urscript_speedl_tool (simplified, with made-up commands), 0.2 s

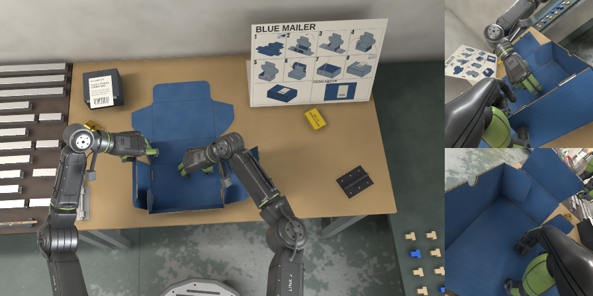R -84 1274 391, 0 100 1, -100 0 -8, 49, tips 16 13 124, 24 77 125, 6 76 125, -10 41 61, -21 40 55. L -243 1166 402, 17 98 3, -98 17 -12, 29, tips 16 -17 107, 16 -78 108, 6 -44 74, -10 -40 66, -21 -39 60. Base. Camera 1290, 0 94 35, 100 0 0

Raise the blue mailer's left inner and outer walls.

right: speedl(in_tool([0.000, 0.000, 0.000, 0.00, 0.00, 0.00]), a=5)
right: rq_move(166)
right: set_thumb([0.000, 0.000, 0.000])
right: set_index([0.000, 0.000, 0.000])
right: set_middle([0.000, 0.000, 0.000])
right: set_ring([0.000, 0.000, 0.000])
right: set_little([0.000, 0.000, 0.000])
left: speedl(in_tool([0.007, -0.130, 0.032, 0.00, 0.00, 0.00]), a=5)
left: rq_move(178)
left: set_thumb([0.000, 0.000, 0.000])
left: set_index([0.000, 0.000, 0.000])
left: set_middle([0.000, 0.000, 0.000])
left: set_ring([0.000, 0.000, 0.000])
left: set_little([0.000, 0.000, 0.000])
set_base([0.000, 0.000, 0.00])
